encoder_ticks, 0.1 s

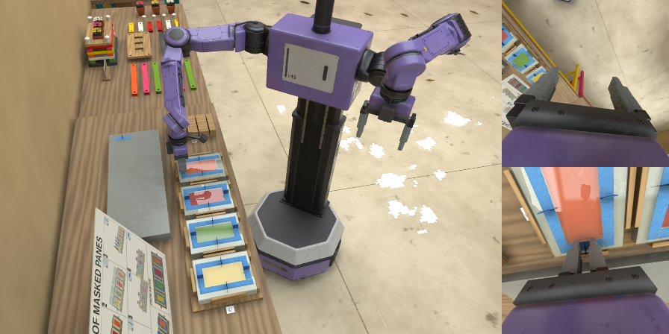R joints 92 60 65 97 -70 -78 109, 500 -321 16, 0 0 -100, 76 65 0, 18. L joints 155 35 30 76 -2 -117 54, 521 334 424, 0 0 -100, 0 100 0, 94. Torso joints 806. Base. Camera 1388 400 1054, -66 -32 -68, -46 89 2
3092,2731,2786,3151,1257,1155,3286,18,3817,2445,2389,2908,2023,718,2662,94,806,0,0,2048

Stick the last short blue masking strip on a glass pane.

3114,2745,2795,3168,1276,1121,3297,18,3818,2446,2389,2909,2023,718,2662,94,806,0,0,2048
